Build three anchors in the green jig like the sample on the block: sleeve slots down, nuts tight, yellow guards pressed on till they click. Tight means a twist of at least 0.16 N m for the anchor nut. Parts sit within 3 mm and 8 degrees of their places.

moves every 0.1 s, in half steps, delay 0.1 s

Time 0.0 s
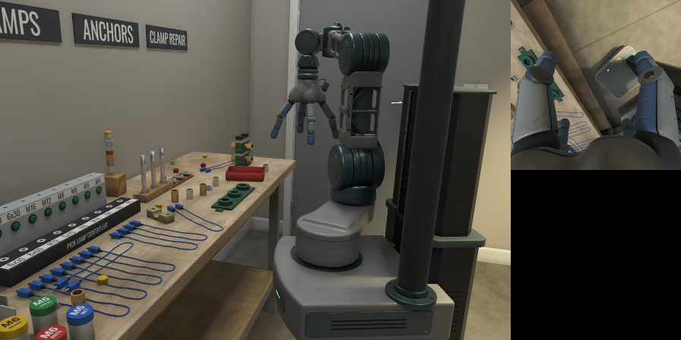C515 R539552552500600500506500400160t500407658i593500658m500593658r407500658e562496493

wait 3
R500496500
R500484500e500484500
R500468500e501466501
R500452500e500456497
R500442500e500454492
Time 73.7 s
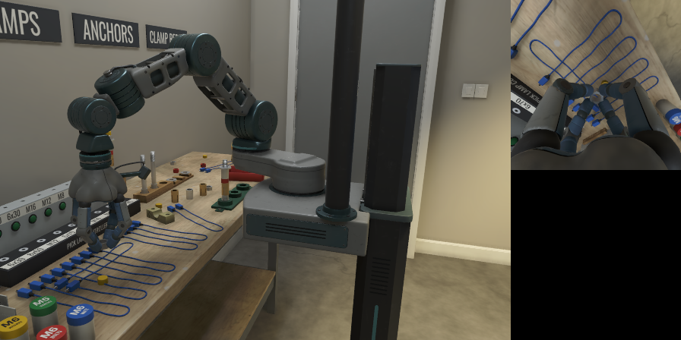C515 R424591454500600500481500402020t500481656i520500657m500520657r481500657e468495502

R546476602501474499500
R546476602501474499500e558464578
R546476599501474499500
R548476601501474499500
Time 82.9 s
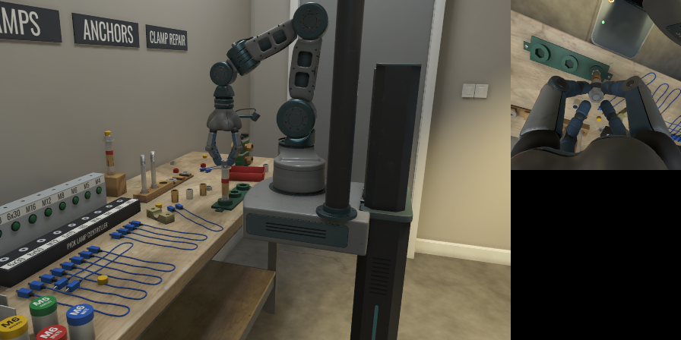C515 R477575562501600500450500413032t500474657i525500657m500525657r474500657e539474550

R500500500500386500500
R500500500500388500500
R500500500500388500500
R500500500500386500500
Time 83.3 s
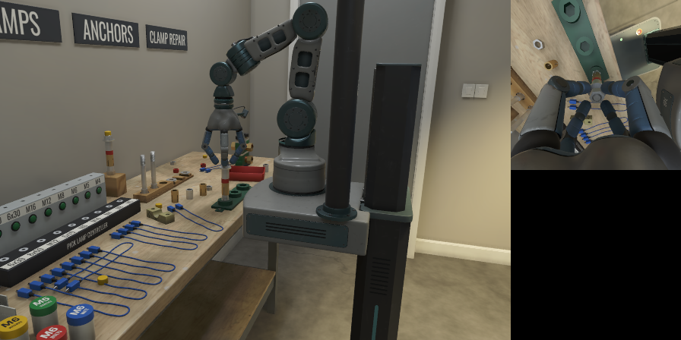C515 R477575562501600500529500404032t500474657i525500657m500525657r474500657e539474550

R500498500501386501500
R500498500501386501500
R500500500500394500500
R500500500500432500500
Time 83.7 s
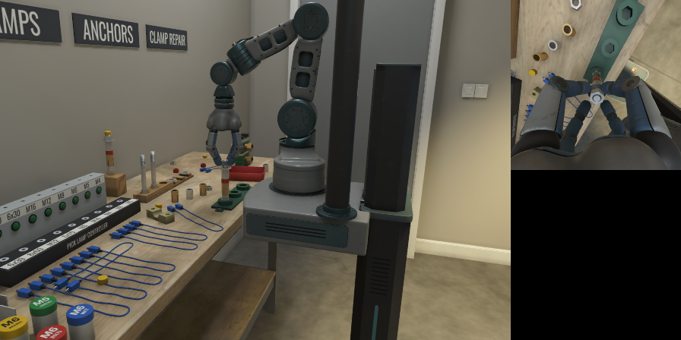C515 R478575562500600500589500455032t500474657i525500657m500525657r474500657e539474550

R500500500500474500500
hold
Rt500504500i496500500m500496500r504500500
hold
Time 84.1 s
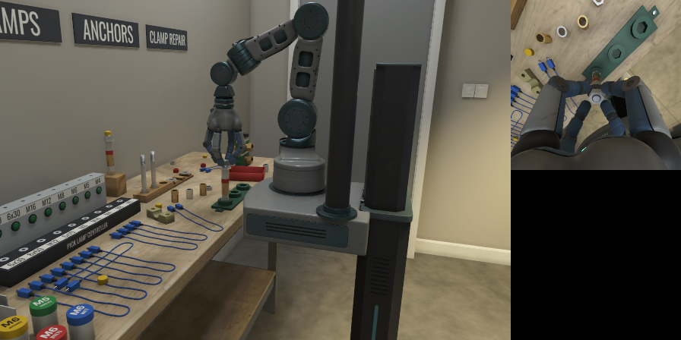C515 R478575562500600500594500465031t500475657i525500657m500525657r474500657e539474550

Rr504500500
Rt500504500i496500500m500496500r504500500
Rm500501500r504500500
Rt500504500i496500500r505500500
Rt500501499i497500498m500496498r503500498
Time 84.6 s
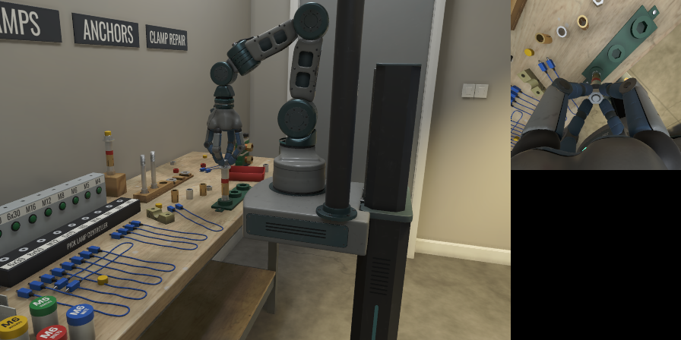C515 R478575562500600500594500465024t500480657i521500658m500523657r479500658e539474550

Rt500504498i491500496m500488496r508500496
Rt500507496i486500493m500483493r514500493
Rt500508496i486500493r514500493
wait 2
R500500500500546500500
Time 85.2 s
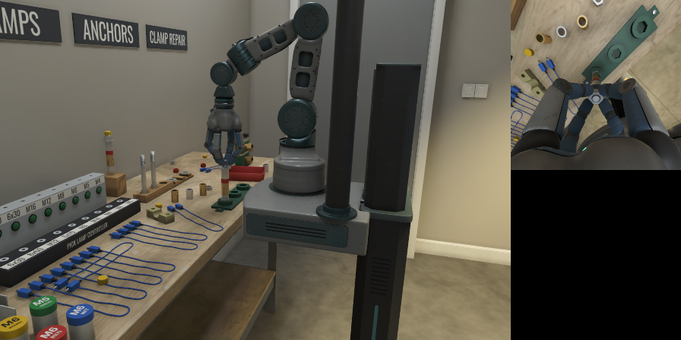C515 R478575562500600500594500465020t500481656i519500657m500520657r480500657e539474550

R500500500500590500500
R500500500500612500500
R500500500500614500500
R499500499500614500500e499496504
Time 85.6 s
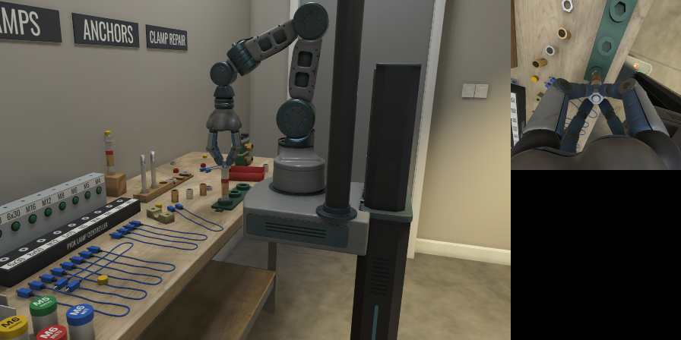C515 R478575562500600500556500417020t500481656i519500657m500520657r480500657e539474550

R497500500500614500500
R500500500500614500500
R497500500500614500500
R500500500500614500500
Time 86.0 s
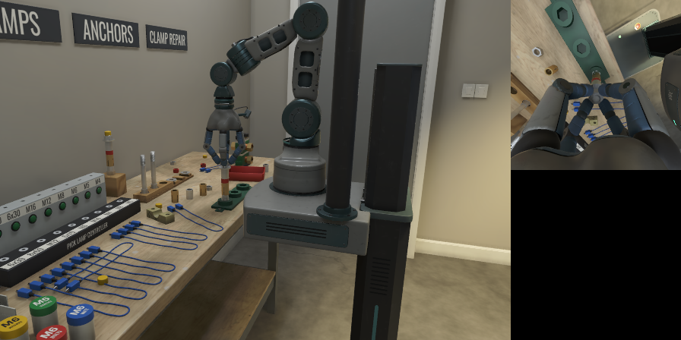C515 R477575562501600500477500403020t500481656i519500657m500520657r480500657e538474550

R500500500501614501500
R500500500501614501500
R500500500499614501500
R500500500499614501500
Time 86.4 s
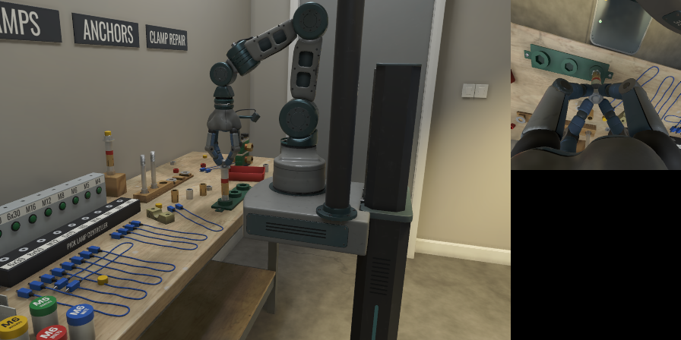C515 R478575562500600501413500450020t500481656i519500657m500520657r480500657e539474550

R500500500500614500500
R499500501500614500500
R500500500500614500500
R500500500500614500500
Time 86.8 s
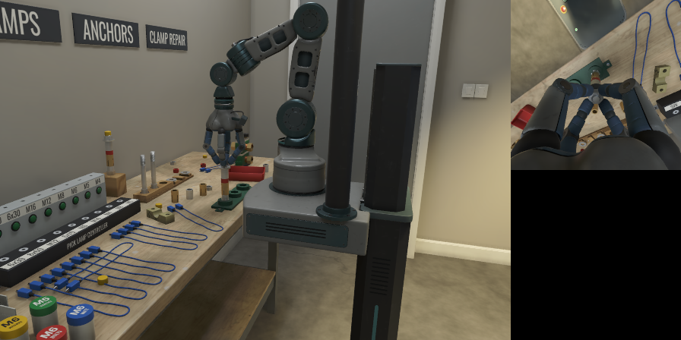C515 R478575562500600500405500530020t500481656i519500657m500521657r480500657e539474550

R500500500499614501500e499498504
R500500500499614501500
R501500501500614500500
R497500500500612500500
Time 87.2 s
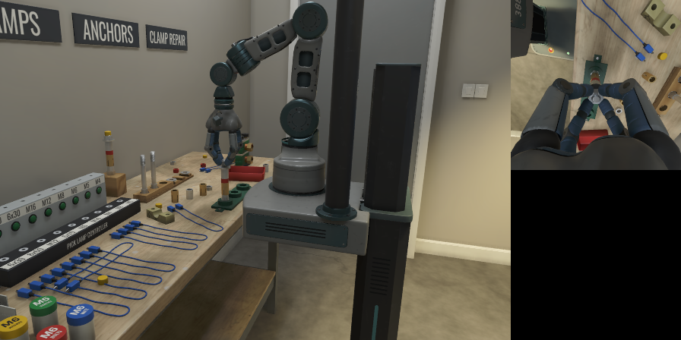C515 R478575562500600500457500590020t500481656i519500657m500520657r480500657e538474550

R499500499500614500500
R501500499500614500500i487501494m500485493r514501493
R500500500500614500500i487501494r514501493
R499500501501614501500i487501494r514501493
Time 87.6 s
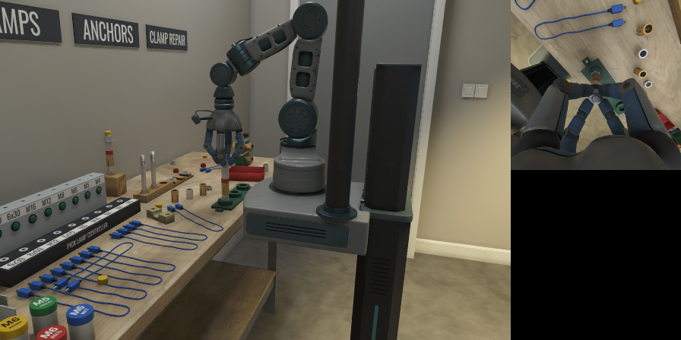C515 R478575562501600500537500593020t500481656i519500657m500520657r480500657e538474550

R500500500501614501500i487501493r514501493
R500500500499614501500i487501493r514501493
R500500500499606501500t500505498i490501495m500489495r510501495
R500500500500568500500t500502499i497500498m500496498r504500498e500498506
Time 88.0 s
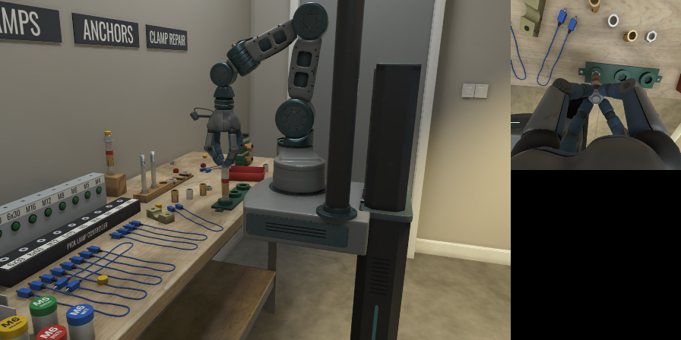C515 R478576562500600500593500536020t500481656i519500657m500520657r480500657e539474550

Rt500499500i501500500m500501500r499500500
R501500499500504500500t500497500i503500500m500503500r497500500
R497500500t500496500i503500500m500503500r497500500
hold
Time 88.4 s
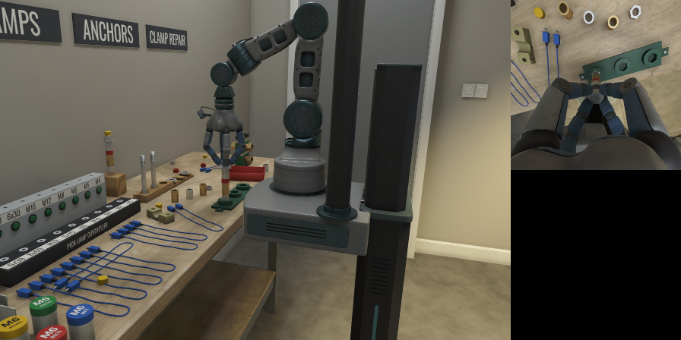C515 R477576562500600500599500517025t500479656i522500657m500523657r478500657e539474550

Rt500499500m500502500r498500500
Ri501500500m500501500
R500500500500492500500t500499500i502500500r498500500
R500500500500454500500
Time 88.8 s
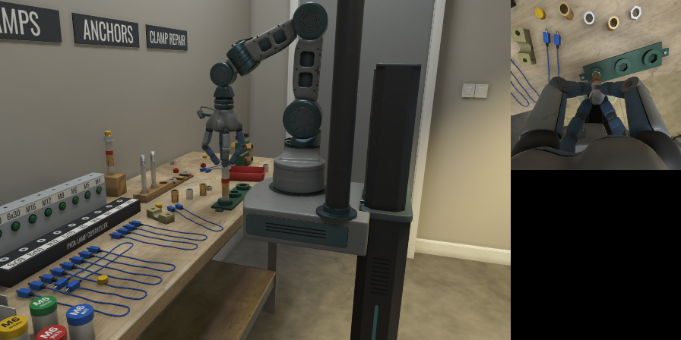C515 R477576562500600500598500517029t500477656i523500657m500525657r476500657e539474550

R500500500500414500500t500498501i502500501
R500500500500392500500t500498501m500501500
R500500500500386500500
R500500500500386500500
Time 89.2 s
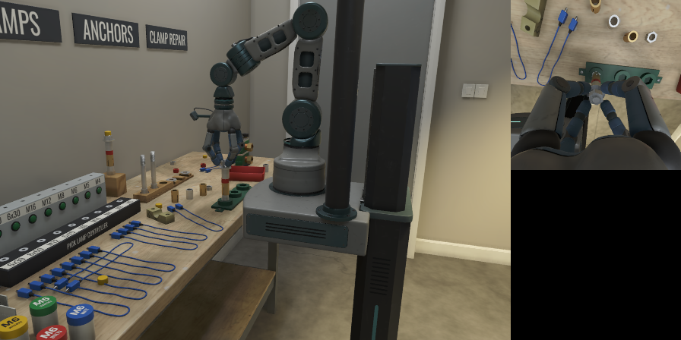C515 R477576562500600500570500571032t500475657i526500658m500526657r475500657e539474550

R500500500500386500500
R500500500500386500500
R500500500500386500500
R500500500500386500500
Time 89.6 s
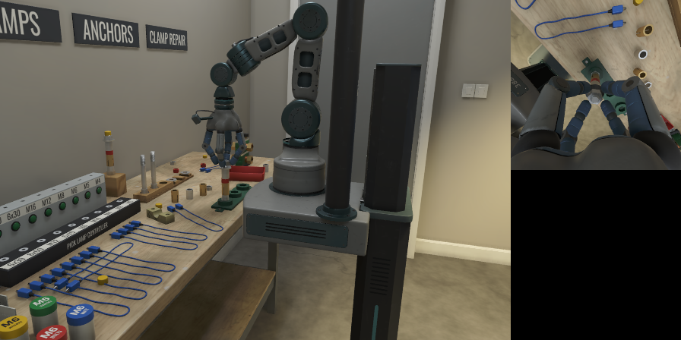C515 R478576562500600500496500600033t500474657i526500658m500526657r475500657e539474550

R500498500500386500500
R500498500500386500500
R500500500500388500500
R500502500500388500500
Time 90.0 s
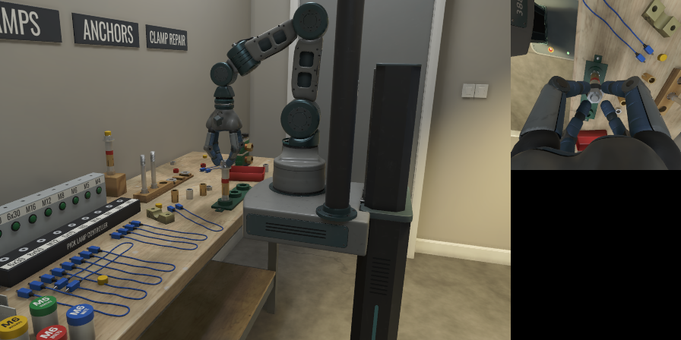C515 R478575562500600499424500565033t500474657i526500658m500526657r475500657e539474550

R500500500500386500500
R500500500501386499500
R500500500503386500500
R500500500500386500500
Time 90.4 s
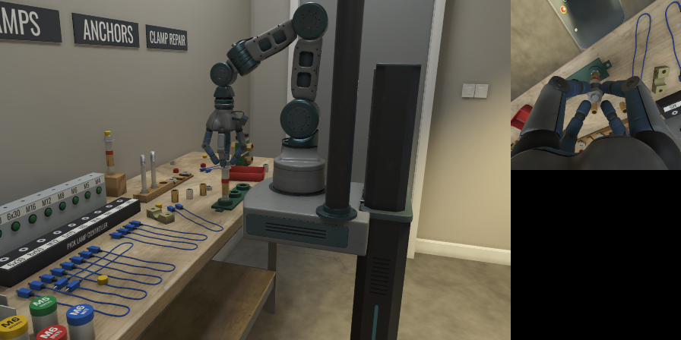C515 R478575562500600500401500488033t500474657i526500658m500526657r475500657e539474550

R500500500500386500500
R500500500500386500500
R499500499500386500500
R500500500500388500500
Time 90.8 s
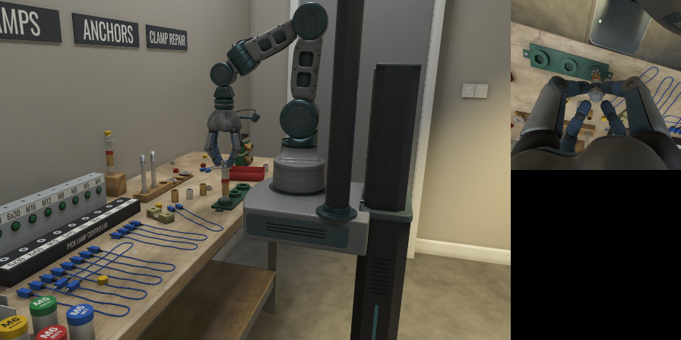C515 R478575562500600500441500419033t500474657i526500658m500526657r475500657e539474550

R500500500500388500500
R500500500501386501500
R500500500501386501500
R500500500500386500500
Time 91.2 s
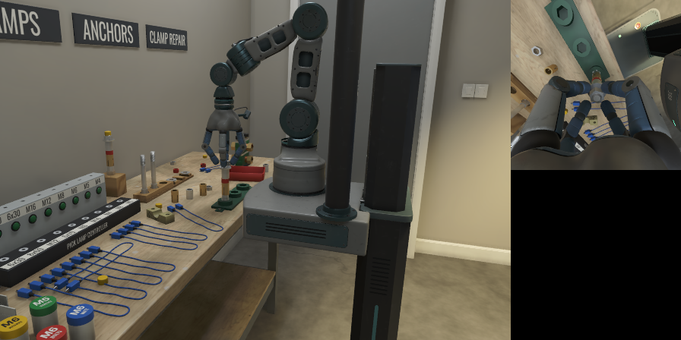C515 R477576562500600500519500402033t500474657i526500658m500526657r475500657e539474550

R500500500501386499500
R500500500500386500500
R500500500500394500500
R500498500500432500500
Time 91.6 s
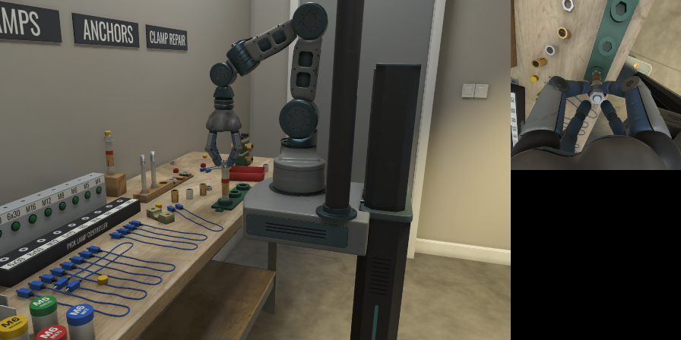C515 R477576562500600500585500447033t500474657i526500658m500526657r475500657e539474550

hold
R500500500
Rt500505500i494500500m500495500r504500500
hold
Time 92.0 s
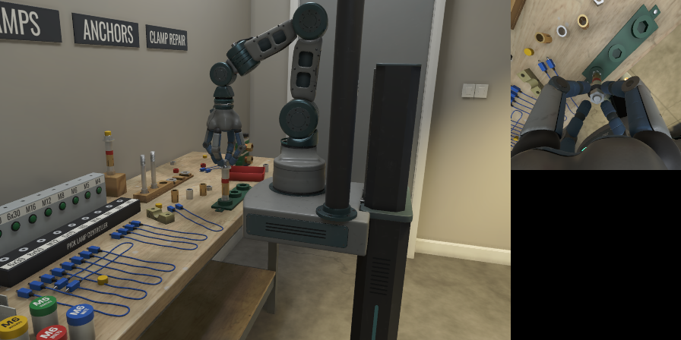C515 R477575562500600500594500465033t500474657i526500658m500526657r475500657e539474550

Rt500505500i494500500r504500500
Rt500505500i494500500m500499500r504500500
Rt500505500i499500499m500501500r504500500
Rt500505500r499500500
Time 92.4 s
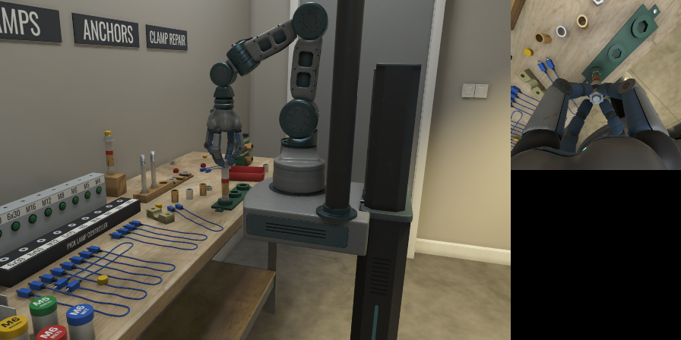C515 R478575562500600500594500465023t500481658i520500659m500523658r478500658e539474550

Rt500503498i492500496m500493497r505500497
Rt500505496i486500494m500486494r511500494
Rm500485494r512500495
Rt500505497m500487494
Ri489501495r511501495
Ri489501495m500488495r511501495
Ri489501495r511501495
hold
R500500500501524501500
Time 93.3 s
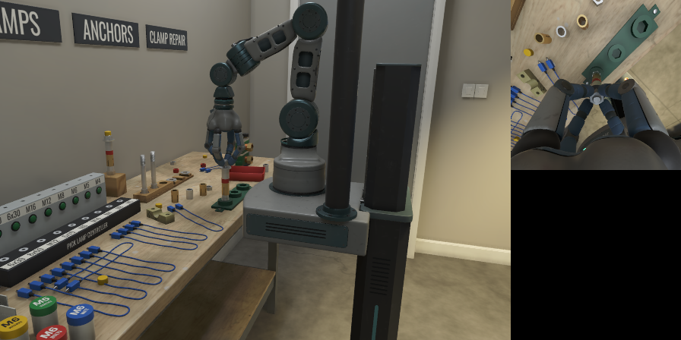C515 R477576562500600500594500465021t500483656i519500657m500522657r479500657e539474550

R500500500501568501500
R500500500500600500500i488501495m500487494r512501495
R500500500500612500500t500506497i486501494m500485493r513501494
R499500499500614500500t500507497i485501493m500483492r515501493
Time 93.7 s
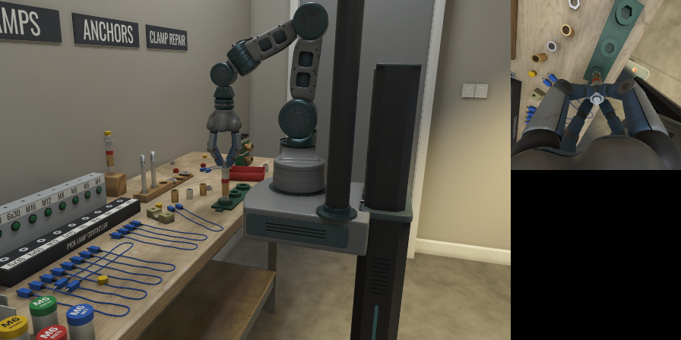C515 R478576562500600500564500423020t500483656i519500657m500522657r479500657e539474550

R499500499499614501500i484502493r515501493
R499500499499614501500i484502493r515502493
R500500500500614500500i484502493r515502493e499496504
R500500500500614500500i485502493m500483492r516502493
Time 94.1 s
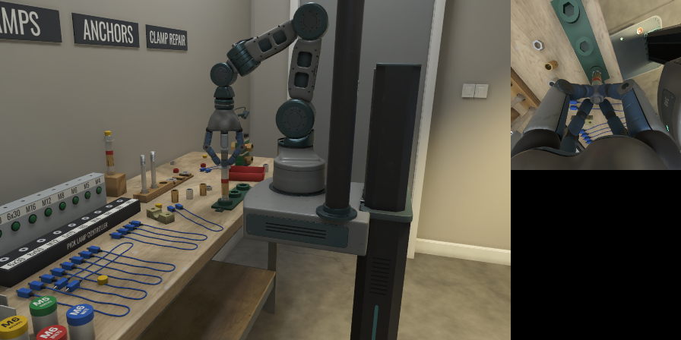C515 R478576562500600500487500401020t500483656i519500658m500522657r479500657e539474550

R501500499500614500500i485502492r516502492
R497500500500614500500i485502492r516502492
R497500500500614500500i485502492r516502492
R500500500499614501500i485502493r516502492
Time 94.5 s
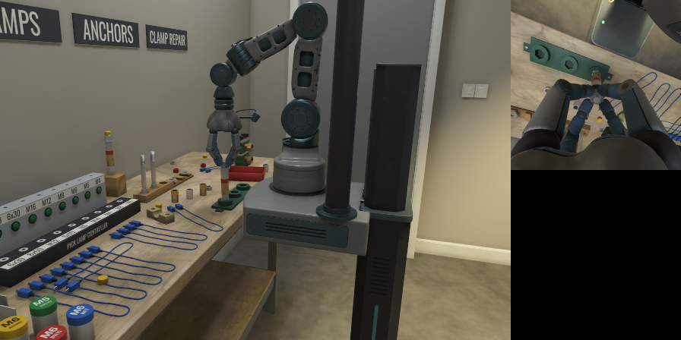C515 R477576562501600500419501442020t500483656i519500657m500522657r480500657e538474550

R500500500499612501500i485502493r516502492
R500500500500614500500i485502493r516502492
R500500500500614500500i485503492r516503492
R500500500500614500500i485503492r516503492
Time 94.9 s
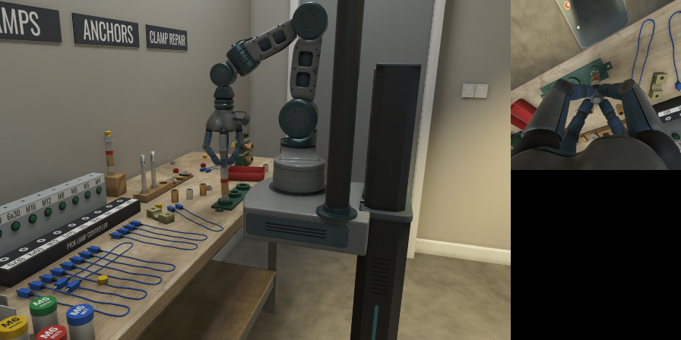C515 R478576562500600500402500520020t500483656i519500657m500522657r480500657e538474550

R500500500500614500500i485503492m500482491r516503492
R500500500500614500500i485503492r515503492
R500500500500614500500t500506497i485503492r515503492
R499500501500614500500i485503493m500483492r515503492e502496504
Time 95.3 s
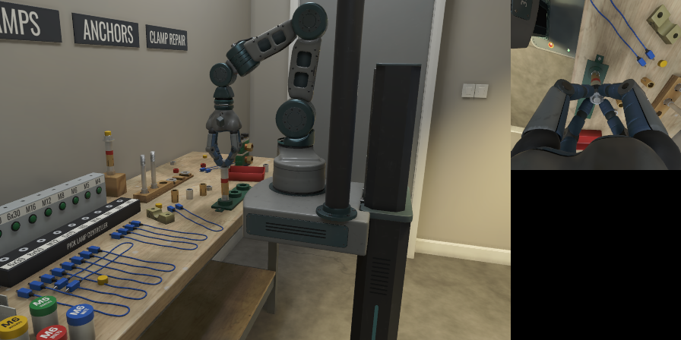C515 R478576562501600500448500585020t500483656i519500657m500522657r480500657e538474550

R499500501501614501500i485503493r515503493
R503500500500614503500i485503493r515503493
R499500499499614501500i485503493m500482491r516503492
R500500500500614500500i485503492r516503492
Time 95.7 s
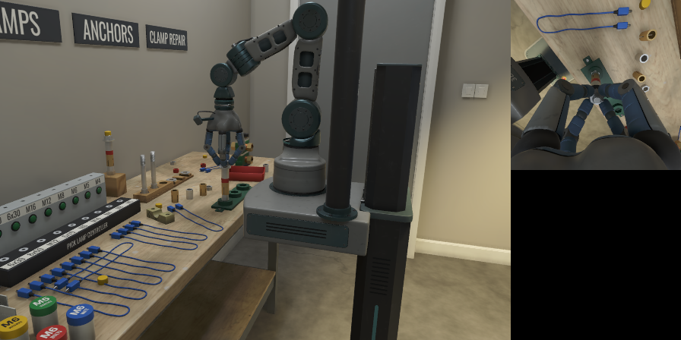C515 R477576562500600500527500596020t500483656i519500657m500522657r480500657e539474550

R501500501500614500500i484503493r516503492
R500500500500612500500t500506498i484503493m499483492r516503492
R500500500500614500500i485503493r516503492
R500500500500590500500t500503498i492502496m500491496r508502496
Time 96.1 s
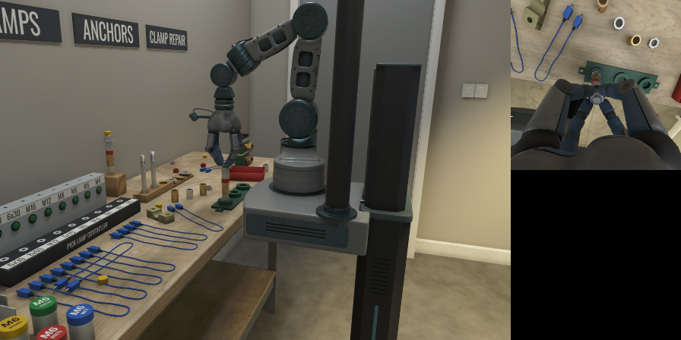C515 R477576562500600500589500546020t500483657i519500658m500522657r480500657e539474550

R500500500500546500500t500500499i500500499m500500499r501500500
Rt500498500i502500500m500502500r498500500
Rt500496500i504500500m500504500r496500500
Rt500496500i504500500m500504500r496500500
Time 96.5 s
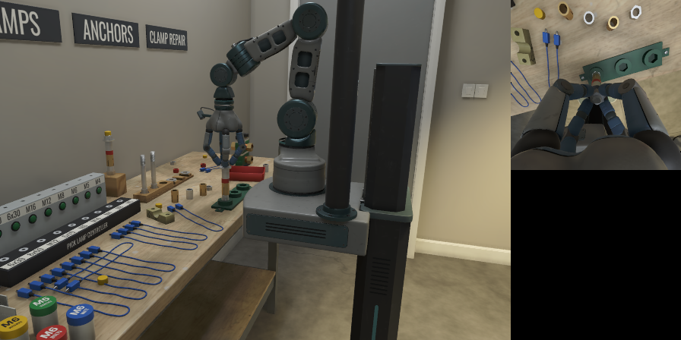C515 R477576562500600500599500516024t500481656i521500658m500524657r478500657e538474550

hold
Rt500497500i503500500m500500499r499500500
Rt500497501m500499500
R500500500500476500500t500497501
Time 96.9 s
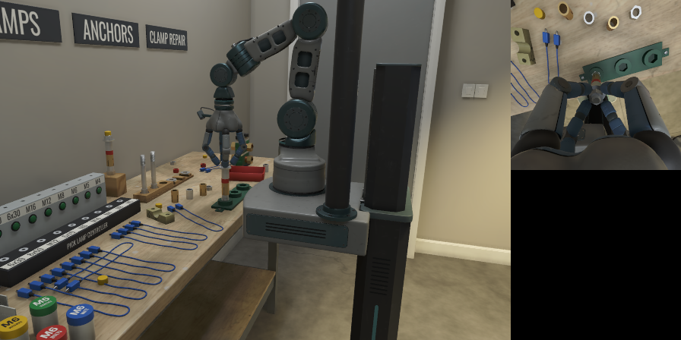C515 R477576562500600500599500517031t500477657i525500658m500526657r475500657e538474550

R500500500500432500500i501500500r499500500
R500500500500398500500
R500500500500388500500t500499500
R500500500500386500500
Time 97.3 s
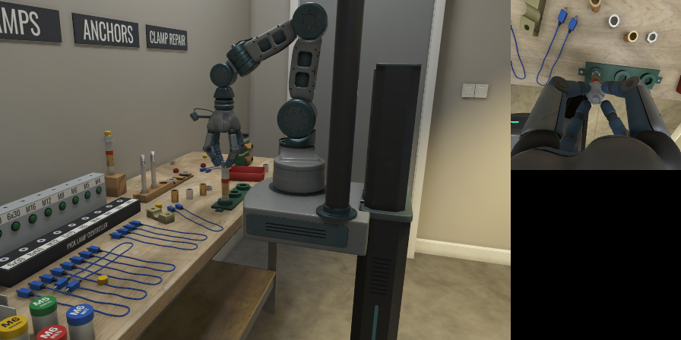C515 R477576562500600500570500571032t500475657i526500658m500526657r474500657e538474550

R500500500500386500500
R500500500500386500500
R500500500500386500500
R500498500500386500500
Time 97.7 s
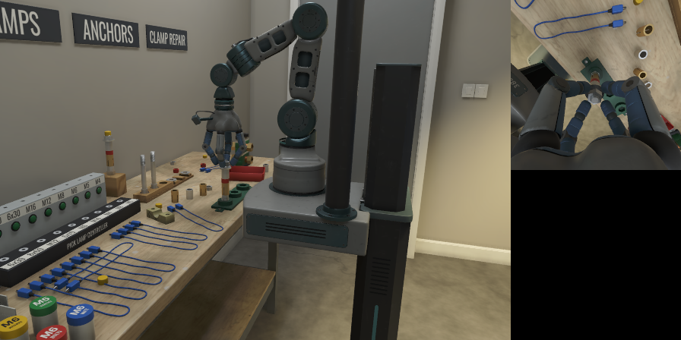C515 R478576562500600500496500600033t500474657i526500658m500526657r474500657e539474550

R500498500500386500500
R499500499500386500500
R499500499500388500500
R500500500500388500500
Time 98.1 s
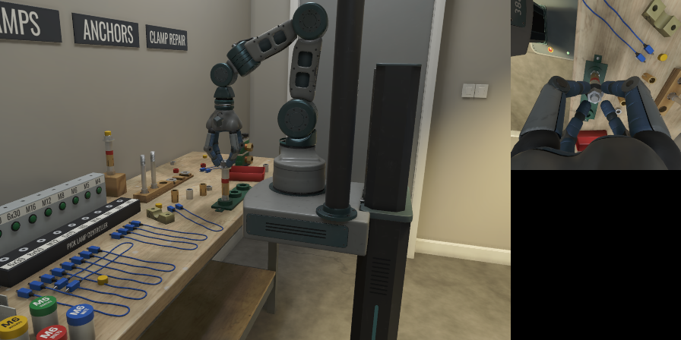C515 R477576562500600500424500565033t500474657i526500658m500526657r474500657e539474550

R500500500501386499500
R500500500501386499500
R499500499500386500500
R500500500500386500500
